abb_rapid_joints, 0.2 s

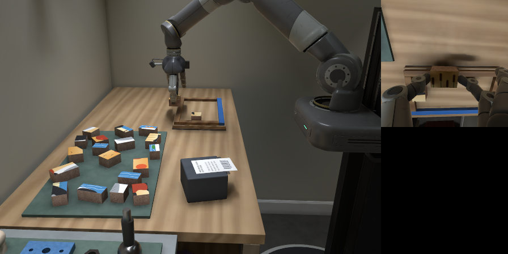R joints 24 45 -16 78 -8 68 31, 599 -379 105, 0 -4 -100, -2 -100 4, 62, tips 0 -44 176, 30 116 164, 0 41 178, -30 120 161. Torso joints 765. Base. Camera 457 1046 527, 5 -93 -37, -100 -5 0
MoveAbsJ [24.1,44.7,-16.0,77.6,-7.9,67.9,31.3], vmax, fine, tool0;
g_MoveTo 62.3;
Set_thumb [0.0,-44.3,175.8];
Set_index [30.3,116.0,163.6];
Set_middle [0.0,41.3,177.9];
Set_ring [-30.3,119.8,161.4];
Set_torso [764.6];
Set_base [0.0,0.0,0.0];

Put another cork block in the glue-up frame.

MoveAbsJ [29.9,47.7,-15.8,72.5,-8.2,70.4,25.0], vmax, fine, tool0;
g_MoveTo 47.5;
Set_thumb [0.0,-42.1,175.7];
Set_index [30.3,116.5,163.5];
Set_middle [0.0,38.3,177.4];
Set_ring [-30.3,120.4,161.0];
